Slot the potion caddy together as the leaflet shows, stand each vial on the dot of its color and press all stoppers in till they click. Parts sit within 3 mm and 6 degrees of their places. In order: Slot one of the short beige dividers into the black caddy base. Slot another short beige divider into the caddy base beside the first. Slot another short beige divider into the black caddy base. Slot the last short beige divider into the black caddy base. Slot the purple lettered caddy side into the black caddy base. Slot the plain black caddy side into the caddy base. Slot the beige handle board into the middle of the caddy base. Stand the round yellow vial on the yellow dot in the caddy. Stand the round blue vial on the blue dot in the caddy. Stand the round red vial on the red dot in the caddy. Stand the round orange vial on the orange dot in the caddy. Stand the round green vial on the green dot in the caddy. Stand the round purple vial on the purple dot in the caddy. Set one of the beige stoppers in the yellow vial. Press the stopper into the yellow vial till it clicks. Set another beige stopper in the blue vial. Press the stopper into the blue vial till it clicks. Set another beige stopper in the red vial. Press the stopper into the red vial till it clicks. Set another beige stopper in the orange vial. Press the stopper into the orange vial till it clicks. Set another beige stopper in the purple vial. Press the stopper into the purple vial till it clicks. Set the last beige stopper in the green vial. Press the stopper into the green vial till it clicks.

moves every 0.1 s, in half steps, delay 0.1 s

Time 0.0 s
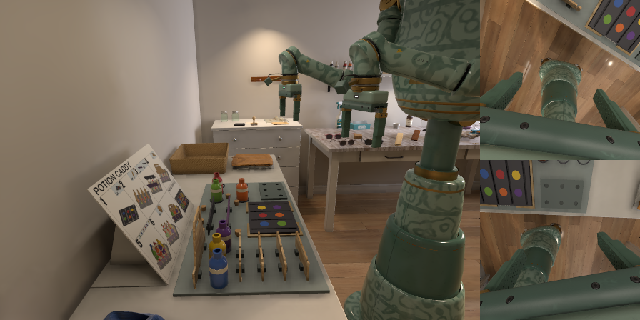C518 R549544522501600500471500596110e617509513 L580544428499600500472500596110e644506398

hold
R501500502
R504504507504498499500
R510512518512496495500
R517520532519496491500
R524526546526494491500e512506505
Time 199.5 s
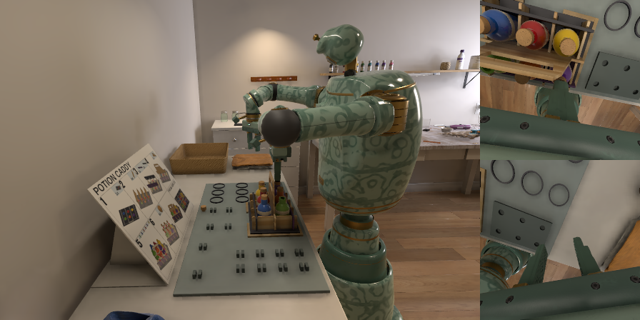C518 R514582548501600500441501580042e542522614 L533591481500600500499500600000e526530409

hold
hold
L502490499
L503476500
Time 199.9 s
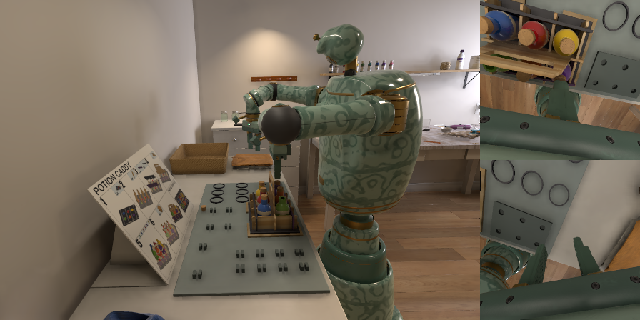C518 R514582548501600500441501580042e542522614 L533590481500600500499500600000e526529409

L500456500
L498442501
L487448500
L472470501500500500540
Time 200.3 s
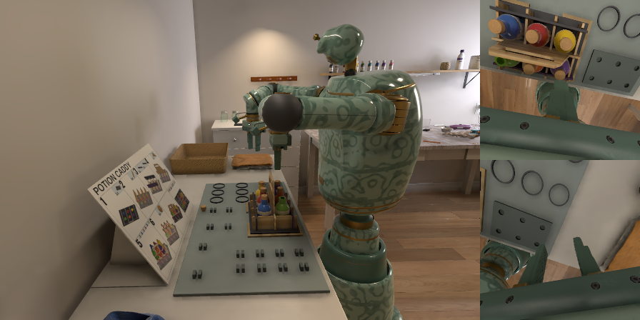C518 R514582548501600500441501580042e542522614 L532580481499600500499500600000e526522409

L442488500e500508497
L415498502e497520500
L395510501e494528511
L385522501e492534518
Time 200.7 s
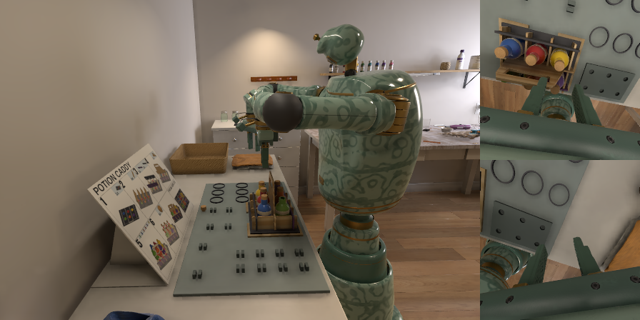C518 R514582548501600500441501580042e542522614 L518578481500600500499500600040e526521408

L388544502e490548525
L392564500
L398574501
L398576501
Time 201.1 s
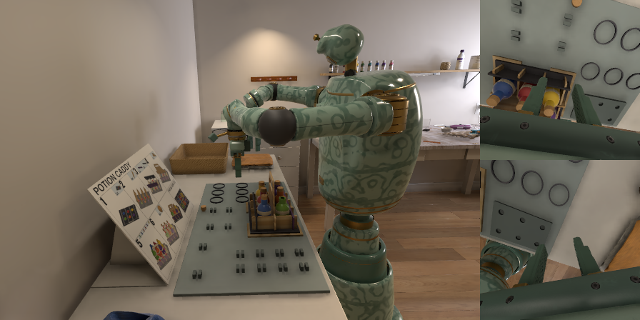C518 R514582548501600500441501580042e542522614 L495588481501600500499500600040e524530413

L399576502500498503500
L399576502
L408570503
L420562503
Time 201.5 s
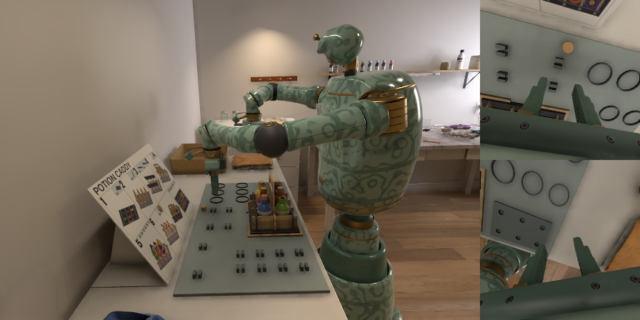C518 R514582548501600500441501580042e542522614 L474603481501600500498500600040e522542426

L448542500
L473520499
L489508499
hold
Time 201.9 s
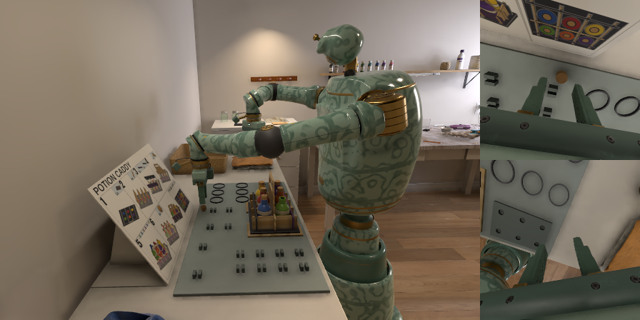C518 R514582548501600500441501580042e542522614 L464611481501600500498500600040e523546439

hold
hold
L501512502
L501524504
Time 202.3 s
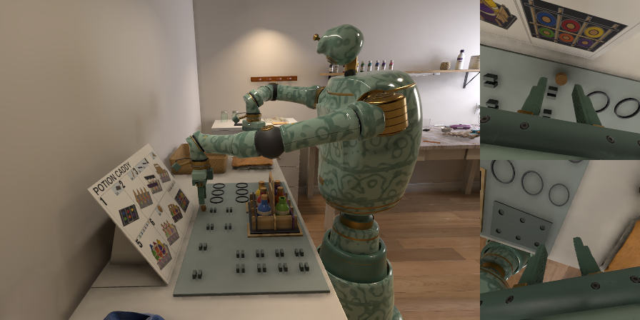C518 R514582548501600500441501580042e542522614 L464611481500600500498500600040e523546440

L501530504500502500500
L501528502
L503522500
L500514500
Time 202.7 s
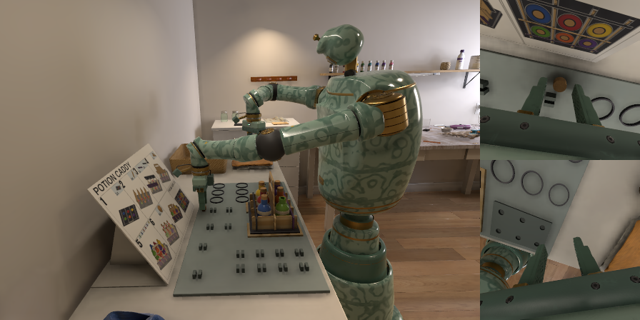C518 R514582548501600500441501580042e542522614 L464618482500600500499500600040e523549442

L500506500
hold
hold
L502498499501500502460
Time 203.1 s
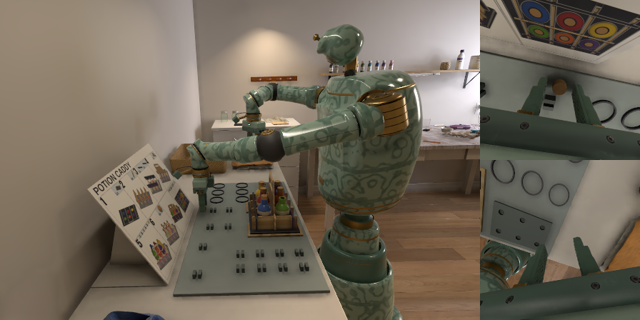C518 R514582548501600500441501580042e542522614 L464619482500600500499500600040e524550443

hold
L500500500500500500500
L501500502
hold
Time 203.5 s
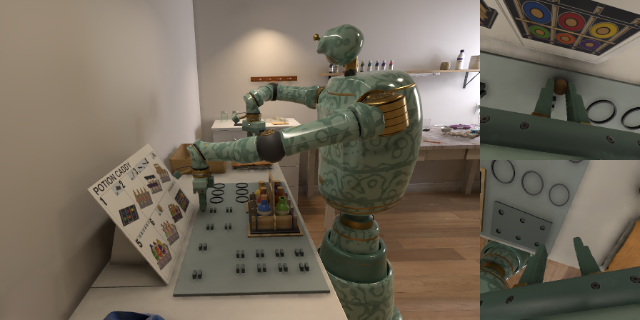C518 R514582548501600500441501580042e542522614 L464619482500600500499500600020e524550443

hold
hold
L500488500
L503474500
L510444499
